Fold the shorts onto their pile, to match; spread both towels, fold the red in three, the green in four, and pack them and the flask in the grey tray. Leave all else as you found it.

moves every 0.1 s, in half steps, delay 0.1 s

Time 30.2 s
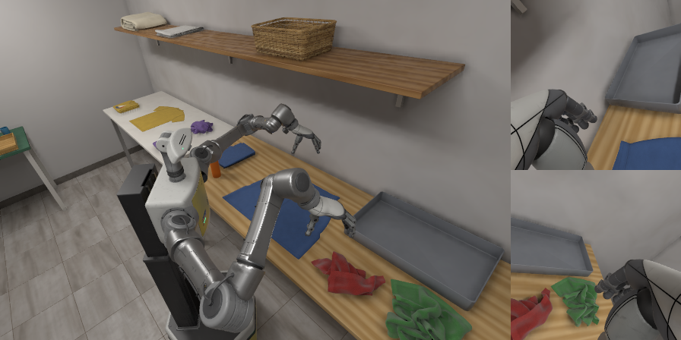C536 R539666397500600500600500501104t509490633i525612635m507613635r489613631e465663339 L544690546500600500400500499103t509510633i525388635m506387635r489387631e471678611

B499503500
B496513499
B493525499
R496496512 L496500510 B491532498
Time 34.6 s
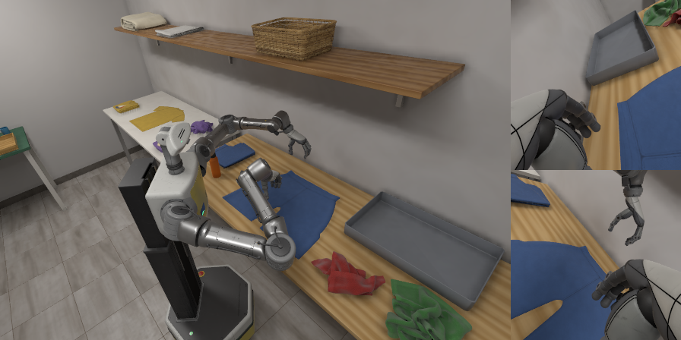C536 R495716508500600500542500591072t511507634i525597636m506595635r489595631e501696403 L541725595500600500409500542071t512493634i525406636m506405635r489405631e438689639

R446542558500474500500t501513500i500495500m500495500 L492532523500510498500t500498500i500501500m500502500
R446542558502472498500t500502500i500497500m500497500r500498500 L492532523500510500500t500495500i500502500m500502500r500502500
R446544558502470500500t500502500i500498500 L493532521502510500500t500502500i500499500
R446544558502470500500t499496500i500498500m500499500r500498500 L493532519502510500500t500501500i500501500m500502500r500502500
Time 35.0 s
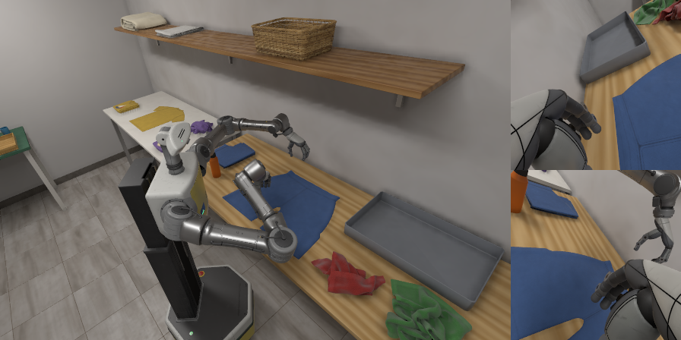C536 R485725521500600499524501597059t513516634i525592636m506591635r489593631e503703415 L540732600500600499413500549063t512488634i525409636m506408635r489407631e435691640

R446544556502470500500 L493534519500510500500t500501500r500502500
R444544558502470500500t500499500i500499500m500498500r500498500 L491534521500510500500t500499500i500501500
R444544558500470500500t500502500m500499500r500498500 L491536521500510500500t500497500r500502500
R444544558500470500500t500507500i500497500m500498500r500497500 L493536519500510500500t500491500i500504500m500502500r500503500
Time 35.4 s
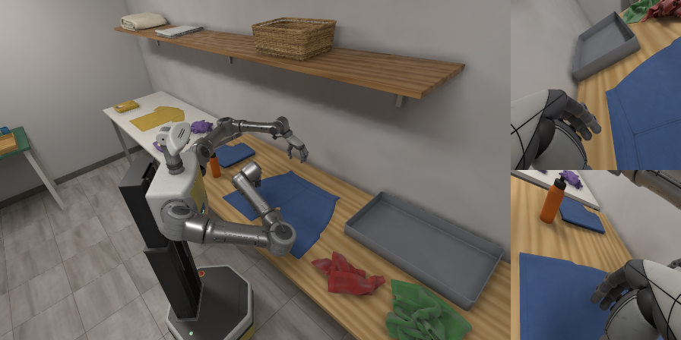C536 R474735533500600500502500600062t512512634i525590636m506590635r489591631e502709428 L539740605500600500417500555062t512488634i525410636m506410635r489409631e434693640

R444544556502470500500t500501500 L493538519500510500500t500498500i500502500
R444546556502470500500t500506500i500496500m500497500r500498500 L491536519500510500500t500495500i500503500m500503500r500502500
R445546554502470500500t500499500i500499500m500499500 L491536519500510500500t500502500i500501500
R445546554502470500500t500503500i500498500r500498500 L491538519500510500500t500501500i500502500r500502500
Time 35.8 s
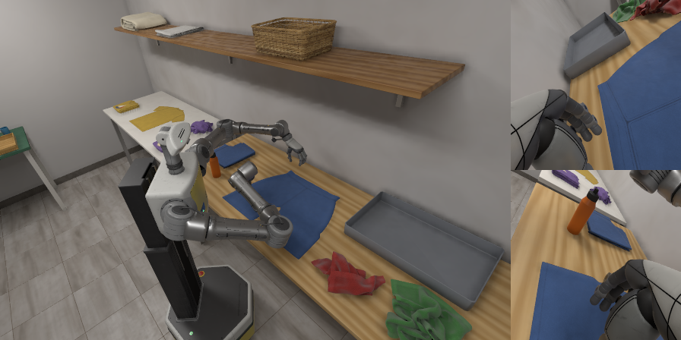C536 R464743544500600499483501599056t513516634i524588636m506588635r489588631e500713441 L538747608500600499420500561055t513483634i525412636m506412635r489412631e433697640

R442546556502470500500t500499500m500498500 L491538519502508498500t500501500m500502500
R442546556502470500500t500501500 L491538519502508498500t500499500e505518497
R441546553502470500500t500502500i500499500m500499500r500498500 L489540518500510500500t500497500i500502500m500501500r500502500e503516496
R439546553502470500500t500507499i500496500m500499500r500497500e485478570 L489540516500510500500t500492499i500505499m500502499r500503500
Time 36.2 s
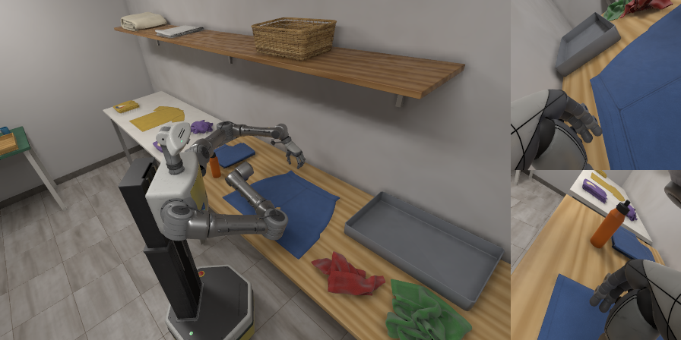C536 R451755557500600500460500591052t513517634i524586636m506586635r489587631e496717455 L536756613500600500425500566053t513484634i525414636m506414635r489413631e432700640

R439546553502470500500t500500499i500499500e493436578 L489540516500510500500t500500499i500501500m500501500
R441544549500472500500t500505500i500496500m500497500e490418586 L489540516500510500500t500495500i500503500m500503500
R451538539500478500500t500497500i500499500e487432571 L490534513500508500500t500502500i501500500
R463526528502484500500e485452552 L492522509502506500500i500501500m500501500
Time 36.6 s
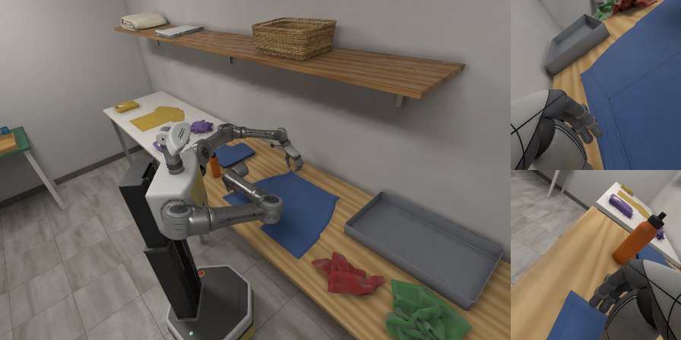C536 R439765568500600499441501581047t514520634i524583636m506585635r489584631e494707471 L534765617500600499430501572047t514480633i525417635m506416635r489416631e432704639

R480512513e492474527 L495510503
R493502503502496500500t500499500
hold
hold
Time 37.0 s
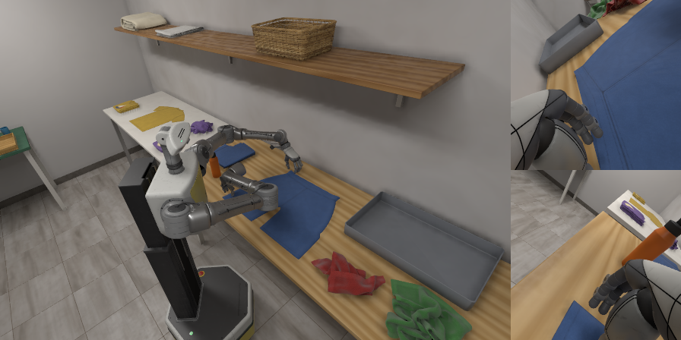C536 R434769572500600500435500576047t513519634i524582636m506583635r489584631e492700478 L534769619500600500432500574047t513481634i525418635m506417635r489416631e432706639

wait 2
R497498495 L496494497
hold
L496494497
hold
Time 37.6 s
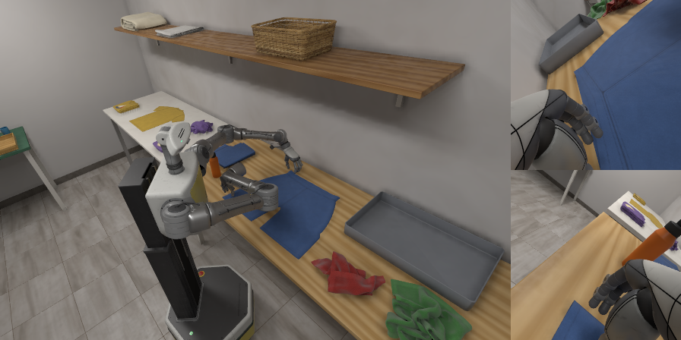C536 R434768572500600500435500576047t513519634i524582636m506583635r489584631e492700478 L534768619500600500432500574047t513481634i525418635m506417635r489416631e432705639

hold
hold
R496502497 L499502496
R496506497 L497508495
R496514497 L497514495
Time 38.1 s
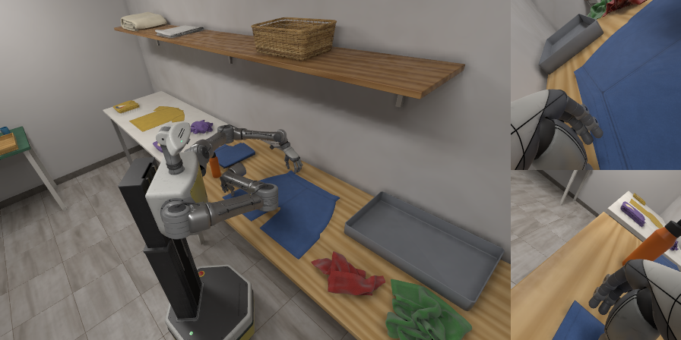C536 R434769572500600500435500576047t513519634i524582636m506583635r489584631e492701478 L533769619500600500432500574047t513481634i525418635m506417635r489416631e432705639

R496518497 L497516495
R494522497 L497520495
R496520497 L494520497
R496516497 L494516497
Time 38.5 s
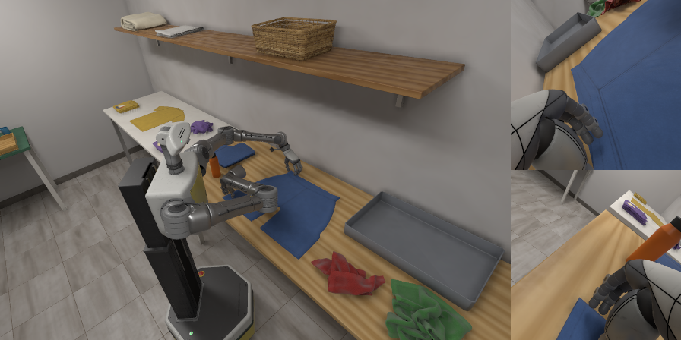C536 R433773572500600500435500576047t513519634i524582636m506583635r489584631e491703478 L533773618500600500432500574047t513481634i525418635m506417635r489416631e432708638

R496512497 L496510497
hold
hold
R498498498
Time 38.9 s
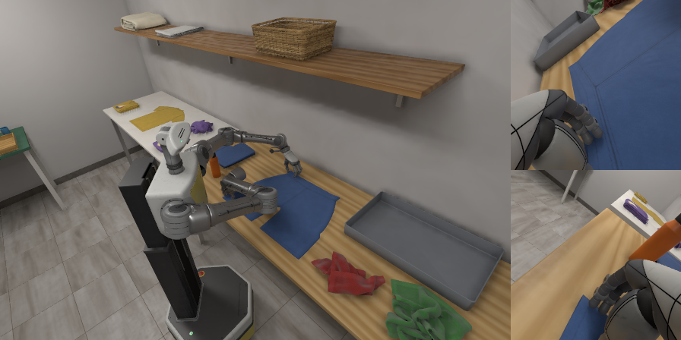C536 R433775572500600500435500576047t513519634i524582636m506583635r489584631e490705478 L533775618500600500432500574047t513481634i525418635m506417635r489416631e432709638

hold
L498498498
R498504498 L498504498
R498508498 L498508498
L496506497
hold
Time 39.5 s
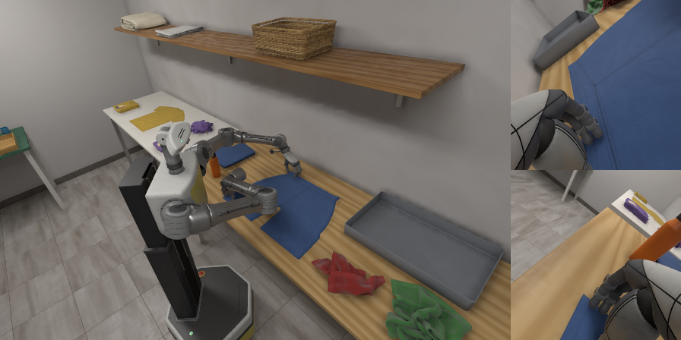C536 R433776572500600500435500576047t513519634i524582636m506583635r489584631e490705478 L533777618500600500432500574047t513481634i525418635m506417635r489416631e432710638

hold
hold
R498502498 L498500498
R498504498 L498502498
L498502498
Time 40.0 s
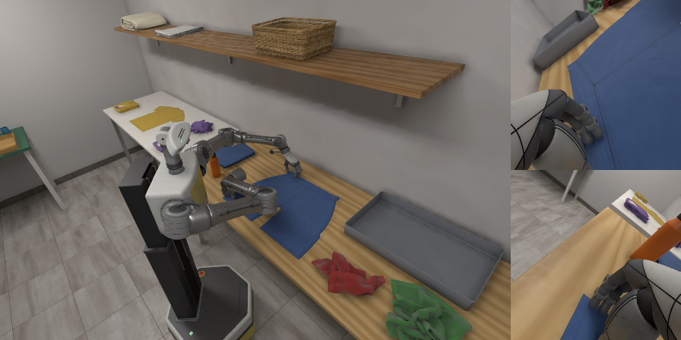C536 R433777572500600500435500576047t513519634i524582636m506583635r489584631e490706478 L533777618500600500432500574047t513481634i525418635m506417635r489416631e432710638

Li500499500
hold
Lt500500501
Rt500501500i500498500m500498500r500498500 Lt500499501i500501500m501501500r500502500
R498500498t500504500i500497500m500499500r500495500 L500500498t500496500i500502500r500505500
R501502496t501513498i500492498m500497499r500493500 L501500496t501486498i500508499m500504500r500507500
R501502494t502524495i499487497m500493498 L501500494t502474493i499515497m500508498
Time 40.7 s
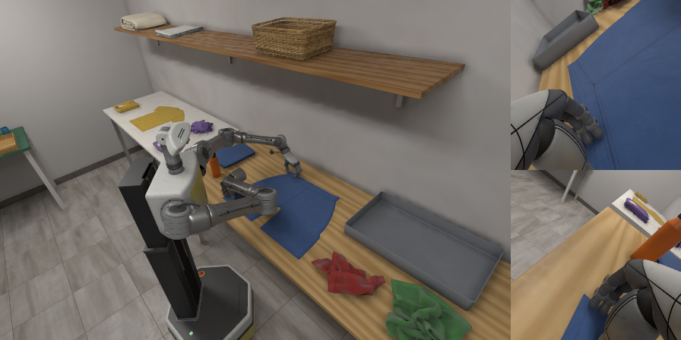C536 R433777572500600500435500576045t514520634i524581636m506582635r489582631e490706478 L533777618500600500432500573046t513480634i525419635m507418635r489418631e432710637

R501500492t503531491i499483496m500490498r500496500 L501500494t503469491i499519496m499510498r500504500
R501500494t502525492i499486497m500491498r500496500 L501500494t502476492i499516496m500510498r500505500
R503498494t500514496i499490498m500492499r500494500 L501498494t500489497i499509498m500508499r500506500
R503498494t498502501i500495500m500494500r500493500 L501496494t498501502i500503500m500505500r500507500
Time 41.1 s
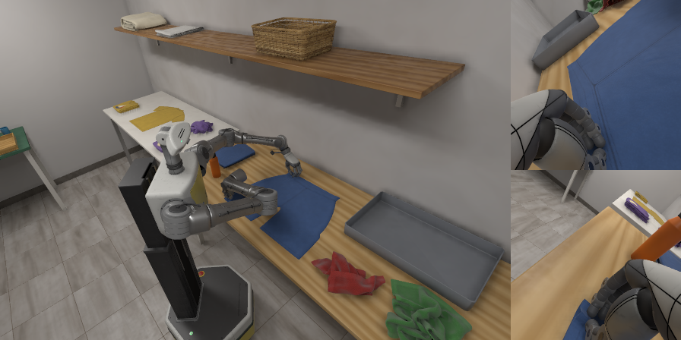C536 R434778571500600500435500576003t519549627i524564632m506572633r489575631e490706477 L534778617500600500432500573001t519450627i524437632m506428633r489425631e433711637

R501498492t498497502i500496500r500493500 L503496494t496522508i501491504m500496503r499500500
R501500492t497495503i500497500m500498501r500494500 L503498494t496521507m500497503
R501500494t498495503i500499501r500495500 L503498494t497514505i501494503m500498502r500499500
R503498494t498493503i501502501m500500501r500499500 L501498494t499505501i501497501m500501501
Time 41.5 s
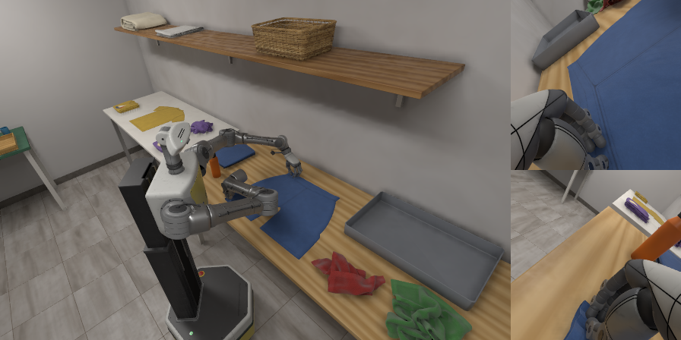C536 R435778570500600500435500576001t519547629i524562633m506567633r489567631e491706476 L534777616500600500432500573016t516464633i524433634m506430635r488428631e434711637

R503498494t498488504i501506502m500502502r500503500 L501500492t500499500i500500501
R503500494t498493502i501504501r500501500 L501500492t500497500i500501500r500504500
R501500494t499501500i500500501m501500500r500497500 L503500492t501488497i499505498m500502499r500507500
R501500494t501510497i499494499m500498499 Lt502478493i499510496m500505498
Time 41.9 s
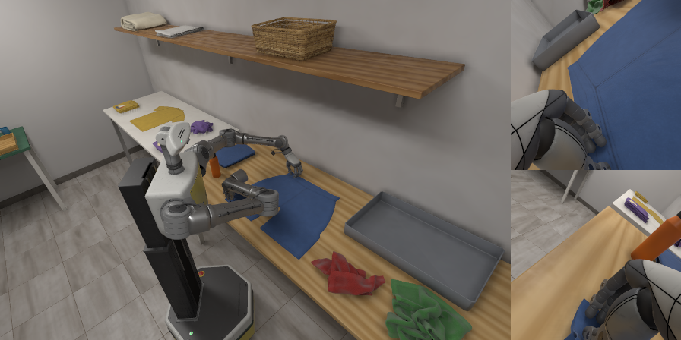C536 R435777569500600500435500576011t517539633i525565634m506568635r489567631e492706475 L535777615500600500432500574018t516467634i525433635m506431635r489430631e434711637

R501500494t501518494i499490497m500495498 L501500492t503470488i498515495m500508497r500504500
R501500494t502524490i498486494m500493497 L501498492t502477490i499512496
R501500494t501520491i499488495m500493498r500499500 L501498494t501485492i499510496r500502500
R501500494t501516492i498488495m500494498r500498500 L501498496t500485493i498513495m500503499r500503500
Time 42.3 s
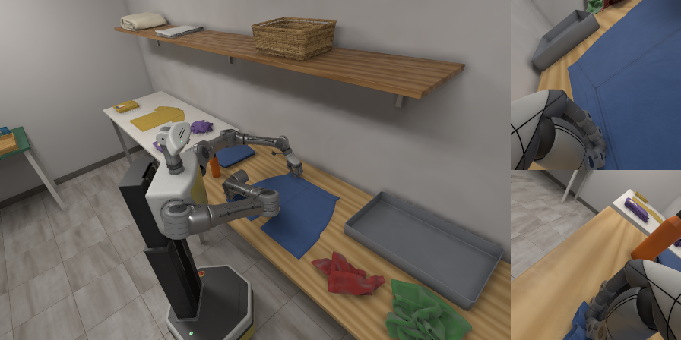C536 R436777569500600500435500576000t519551629i524560633m506564633r489563631e492706474 L536778614500600500432500574000t519448629i524439633m506439632r489436631e435712636

R501500494t500514493i498487495 L501498496t500485493i498513495m500503499
Rt500514493i498486494m500497499r499497500 Lt497512506i501497502m500497503r500501500
Rt497486506i501502501m500504503r499500500 Li501500502m500499504
Rt497488506i500499501m500501503r500499500 Lt498509505m500500503r500502500
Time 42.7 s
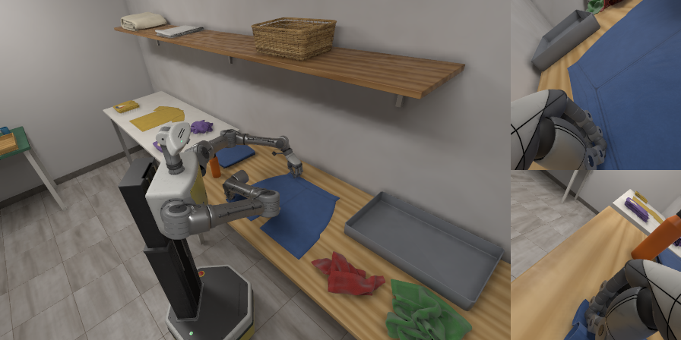C536 R437778568500600500435500576000t520554628i524562634m506559632r489561631e492706474 L536778614500600500432500574000t519449630i524439634m506440632r489439631e435712636

Rt498492505i500498501m500500503r500496500 Lt500500502i500502501m500503501r500505500
Rt500500502i500497501m500497501r500495500 Lt501496500i500504500m500504500
Rt500502501i500496501m500496501r500495500 Lt501495500i500504500m500505500r500505500
Rt501504500i500495500m500495500r500495500 Lt501494500i500505500m500505500r500505500
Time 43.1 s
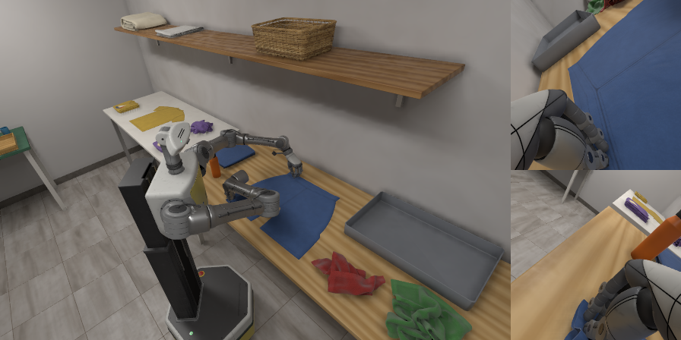C536 R437777568500600500435500576000t518545634i525560635m506560635r488557632e492706474 L536777614500600500432500574000t517456635i525442635m506442635r489443631e435712636

Rt501505500i500493499m500494500r500495500 Li500505500m500505500r500505500
Ri500493499m500494500 Li500506499m500506499
Rt501510496i498493497m500497498 Lt502484495i498508497m500505498
Rt503523490i496485494m499493496 Lt503471489i496514494m499508496
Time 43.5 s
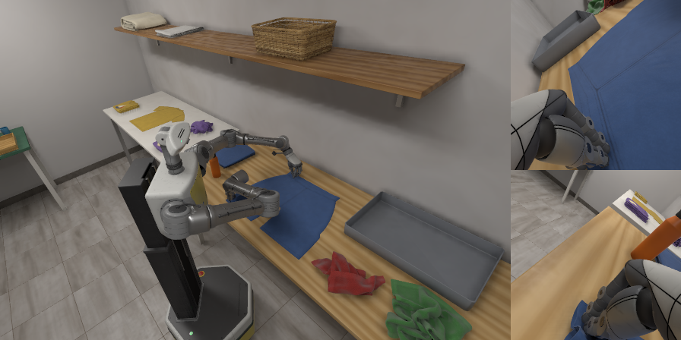C536 R437777568500600500435500576000t518546635i526556636m507554636r488552632e492706474 L536777614500600500432500574000t517455636i526444636m507446636r489448631e435712636

Rt504535483i494481491m499491494 Lt505462482i495519491m499509494
Rt505536483i495480491 Lt505464483
Rt504535483i494481491 Lt504465482
Rt504532484 Lt504466483
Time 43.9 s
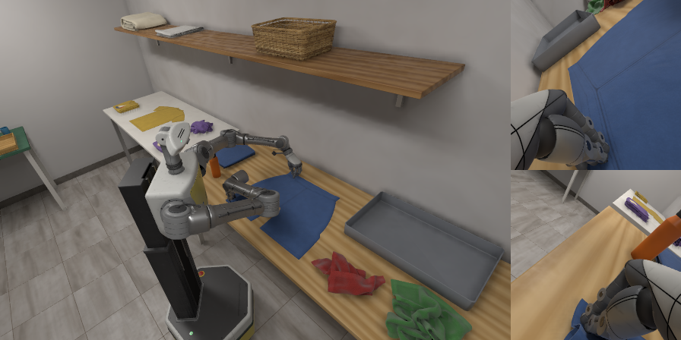C536 R437777568500600500435500576000t518550634i527555636m506550633r488551631e493706474 L536777614500600500432500574000t518451635i525443636m506449634r489449631e435712636

Rt504532484i494478490 Lt504466483
Rt504532484 Lt504466483
Rt504532484 Lt504466483
Rt504532484 Lt504466483
Rt504531484 Lt504466483
Rt504531484 Lt504466483
R498500498t504531485i493479491m500495498 L498500498t504467484
R498496498t502522489i495484493m500499499r500502500 L498498498498500498500t502476489i497515494m499503498r500498500
R498492498502500502500t500508496i497491496m500502501 L498494498t501491496i499510497m499500500
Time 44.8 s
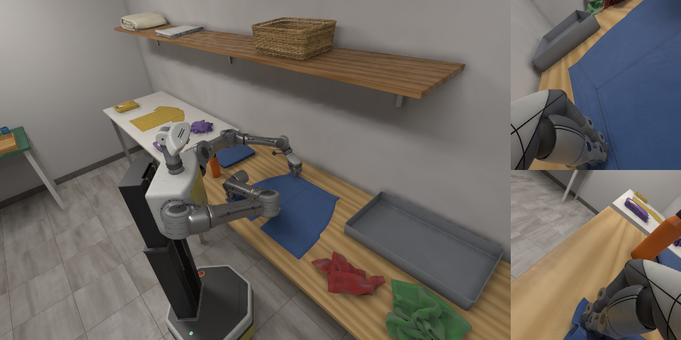C536 R437777568500600500435500576000t519551634i527556636m506549633r488551631e493706474 L536777614500600500432500574000t518450635i524443637m506449634r489449631e435712636

R498486498506500503500t499494500i497501499m500508502r500506500 L496488499496500497500t499505499i500500499m500494501r500494500
R498482498506500503500t499495501i496499500m500504503r500502500 L496484499495500495500t500503500i500504499m501497502r500498500
R496486497506500503500t499493501i498500499m500507502r500504500 L496486499t499505500i500497500m501495501r500495500
R496492499t499495501i499498499 L496490499496500497500t500502500i500501499m500498501r500498500
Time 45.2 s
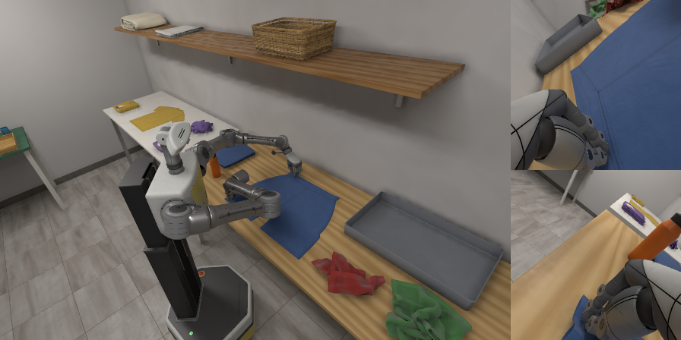C536 R437775568498600503435497576000t518549634i526558636m506551633r488556631e493706472 L536776614502600497432503574000t518454634i525443636m506446635r489444631e434712637

R496496499502500502500t499492501i500505500m501509502r500505500 L496494499t499504500i500495500m500495500r500495500
Rt500499500i500502500m501502501r500501500 L496496501t500499500i501496501m500499500r499500500
R498498500t500498500i500506501m500503501r500503500 L496496501t500502499i499500498m500497500r500497500
R496496501t500500499i500502499m500501500r501500500 L496494499t500499500i501495501m500501500r500501500
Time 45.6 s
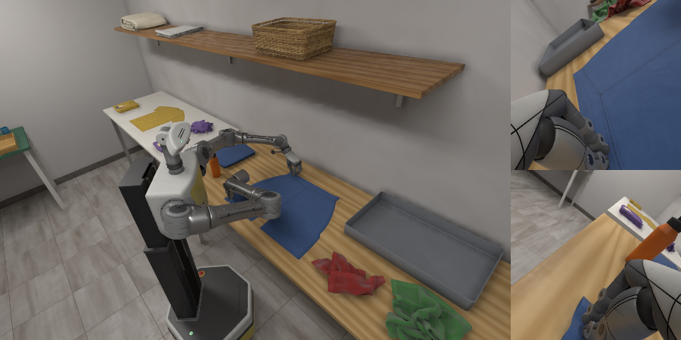C536 R436774568496600504435495576000t517542635i525556636m507558635r488559631e494706471 L536774614503600496432505573000t517458635i525444636m506441635r489441631e433711637

Rt500497500i500506500m500504500r500503500 L496494499t499503500i501492501m500497500r500497500
R496498501t500501500i501505500m500499500r500499500 L496496501t500501500i501496500m500499500r500499500
Rt500497500i500505500m500503500r500503500 L496496501t499504500i500497499m500496500r500496500
R496498501t500499500i500502500m500501500r500501500 L496496501t500500499i499502499m500499500r501500500
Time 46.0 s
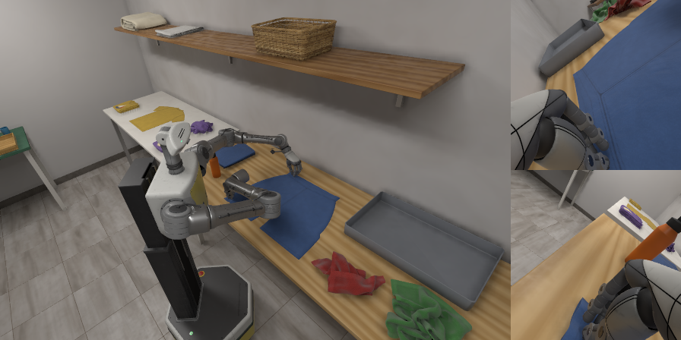C536 R436774569496600504435495576003t517541634i525560636m507560635r489561631e493706472 L535774615503600496432505573004t517459635i525438637m506440635r488439631e433711637

R494498501t499495500i500504499m500505500r500505500 L496496501t500503500i500497500m500497500r500497500
R494498501t500499500i500501500m500501500r500501500 L494496501t500501500i500499500m500499500r500499500
R496498501t499496500i500503500m500504500r500504500 L494496501t499505500i500495500m500496500r500495500
R496498501t500499500i500501500m500501500r500501500 L496496501t500501500i500499500m500499500r500499500
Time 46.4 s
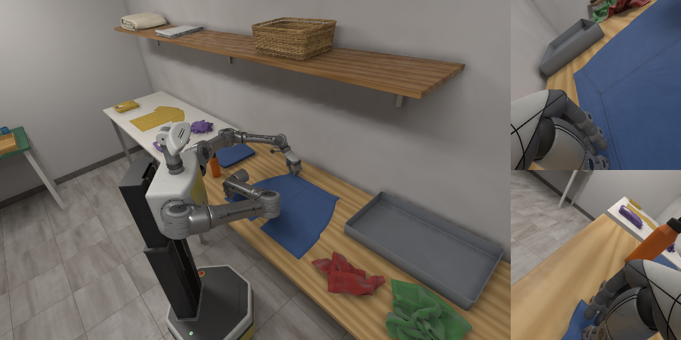C536 R435774569496600504435495576009t516538634i525563635m507563635r489564631e493706473 L535774615503600496432505573008t517461634i525437636m506437635r489437631e432711637

R494498501t499495500i500504500m500505500r500505500 L495496503t499504500i500496500m500496500r500496500
R494498501t500499500i500501500m500501500r500501500 L493498503t500501500i500499500m500499500r500499500
R493498503t499496500i500504500m500504500r500504500 L493498503t499504500i500496500m500495500r500496500
Rt500499500i500501500m500501500r500501500 L494498501t500501500i500499500m500499500r500499500
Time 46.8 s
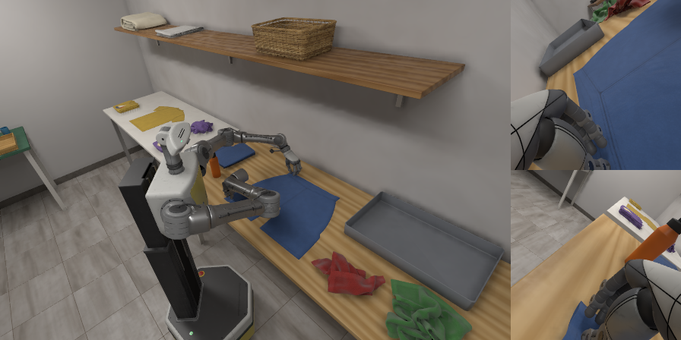C536 R435774570496600504435495576015t516535634i525566636m507567635r489567631e493706473 L534774616503600496432505573014t516465634i525434636m506434635r489433631e431710638

R496500501t499496500i500504500m500504500r500504500 L496496501t499504500i500496500m500496500r500496500
Rt499494500i500507500m500506500r500506500 L496498501t499506500i500494500m500494500r500494500
R496498499t498491500i500510500m500510500r500509500 Lt499509500i500491500m500491500r500491500
Rt498489500i500511500m500511500r500511500 Lt498511500i500489500m500489500r500489500
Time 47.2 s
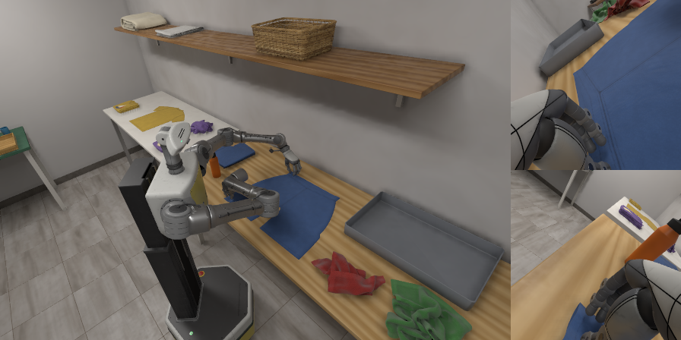C536 R434774571496600504435495576023t515531634i525570635m507570635r489571631e492706474 L534774617503600496432505573022t515469634i525430636m506430635r489429631e431710638

Rt498489500i500511500m500511500r500511500 Lt498511500i500489500m500489500r500489500
Rt498490499i500509500m500509500r500510500 Lt498510500i500490500m500490500r500490500
Ri500506500
hold
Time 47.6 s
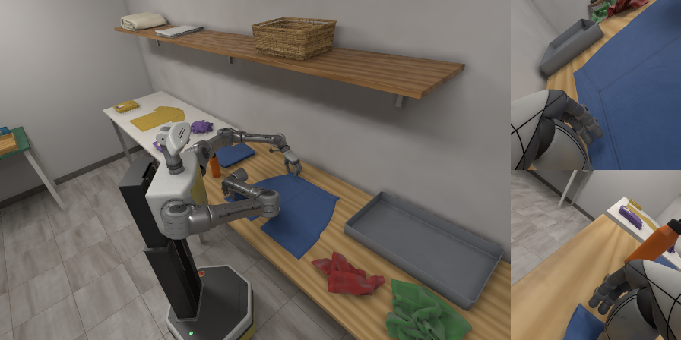C536 R434774571496600504435495576049t513518634i525584635m507584635r489584631e492706474 L533774617503600496432505573049t513482634i525417636m507416635r489416631e431710638

Rt500499500
L498496498
R503500494 L499496496
R506500491 L501498494
R508502485 L503500492
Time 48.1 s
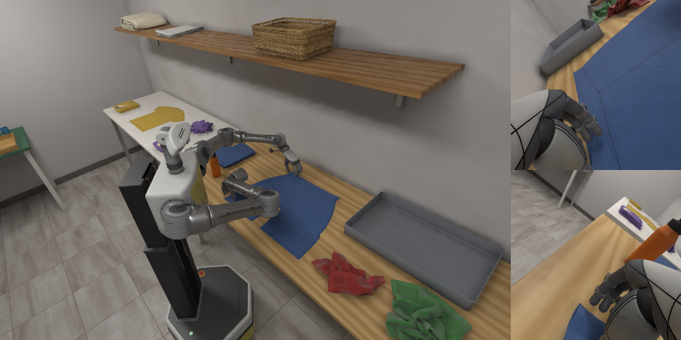C536 R434774571496600504435495576055t513515634i525586635m507586635r489587631e492706474 L533774617503600496432505573055t513485634i525414636m507413635r489413631e431710638

R511502484 L503502492
R508504487 L501504494
R506506491 L501504496
R501510494 L499508496
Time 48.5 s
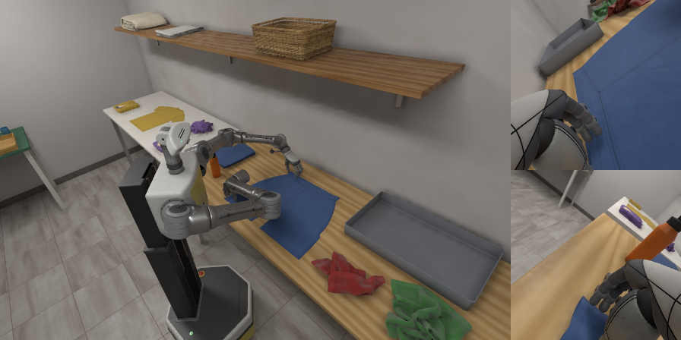C536 R437775568496600504435494576055t513515634i525586635m507586635r489587631e494706471 L534775616503600496432505573055t513485634i525414636m507413635r489413631e432711637

R498512498 L498510498
R498512500 L498512498
R498510498 L498508498
R498506498
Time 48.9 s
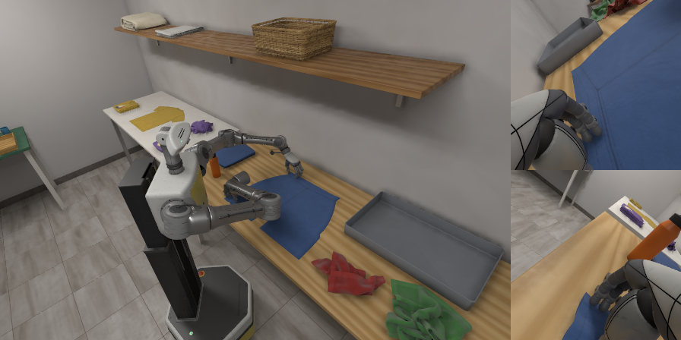C536 R437777568496600504435495576055t513515634i525586635m507586635r489587631e493708471 L535777616503600496432505573055t513485634i525414636m507413635r489413631e432712637

L498504498
hold
hold
R501506496t500502500i500498500m500498500r500498500 L498504498t500498500i500502500m500502500r500502500
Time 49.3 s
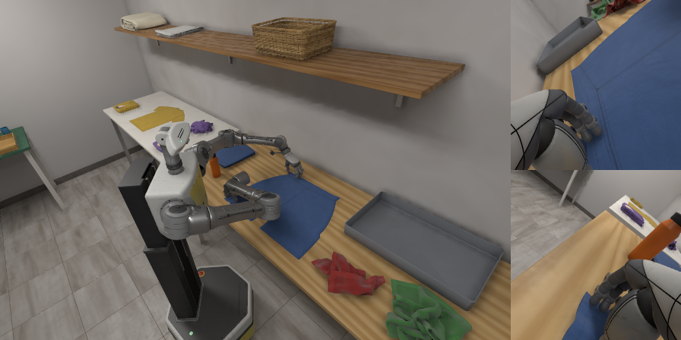C536 R437777568497600504435495576055t513515634i525586635m507586635r489587631e493708471 L535777616503600496432505574055t513485634i525414636m507413635r489413631e432713637

Rt500507500i500496500r500495500 L499504496t501496500
R501504494t501518498i499490499m500495499r500494500 L501504494t501494500m500501500r500505500
R501504494t502529494i499484497m500491498r500494500 L501504494t501483498i499507499m500503499r500505500
R501504494t503532492i499483497m500489498r500495500 L501504494t502472494i499514497m500507498
